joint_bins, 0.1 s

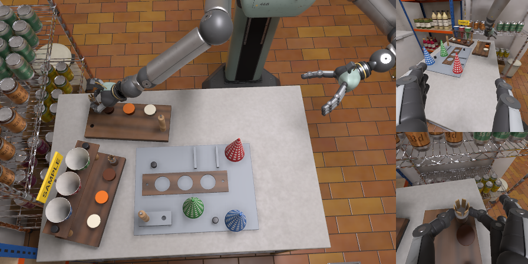R joints 112 1 128 97 -3 14 -17, 434 -728 115, -15 -75 -65, -99 13 7, 21, tips 0 -21 144, 23 77 145, 0 18 146, -23 79 145. L joints 37 51 -16 124 -62 11 158, 513 83 260, 29 -90 -34, -96 -27 -9, 126, tips 0 76 145, 23 -74 147, 0 -74 147, -23 -74 147. Torso joints 710. Base. Camera 1062 -355 1255, -39 2 -92, 4 100 1

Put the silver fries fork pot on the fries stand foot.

121 131 129 123 128 130 135 12 128 128 128 128 128 128 128 128 128 128 128 128 127 128 128 128 128 128 128 255 128 128 128 128 128 128 128 128 128 128 128 128 129 128 128 128
